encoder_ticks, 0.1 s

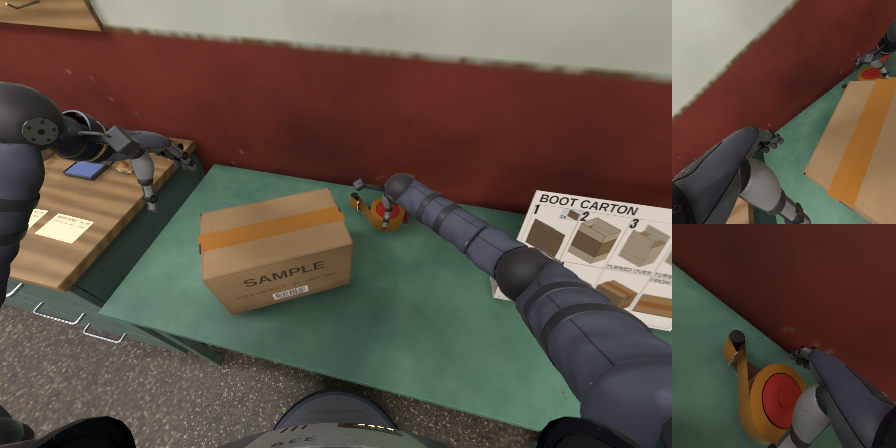R joints 52 18 -63 59 22 -58 58, 692 -160 814, 0 0 -100, 98 -21 0, 96, tips 15 -29 114, 21 122 113, 3 122 115, -12 123 111, -28 117 93. L joints 35 54 -10 119 60 -94 18, 503 315 1102, 0 0 -100, -97 24 0, 96, tips 15 12 123, 21 -105 124, 4 -106 125, -13 -107 122, -28 -105 102. Torso joints 758. Base. Head 0 52. Camera 126 0 1462, 62 0 -79, 0 -100 0
2636,2256,1333,2714,2299,1388,2703,96,15,-29,114,21,122,113,3,122,115,-12,123,111,-28,117,93,2442,2658,1939,3398,2735,977,2256,96,15,12,123,21,-105,124,4,-106,125,-13,-107,122,-28,-105,102,758,0,0,2048,2048,2640

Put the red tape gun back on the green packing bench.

2649,2300,1352,2819,2320,1310,2693,96,15,-29,113,21,122,113,4,122,115,-12,122,112,-29,118,91,2443,2658,1939,3399,2735,976,2257,96,15,12,123,22,-106,124,4,-107,125,-13,-107,122,-28,-105,102,758,0,0,2048,2049,2639
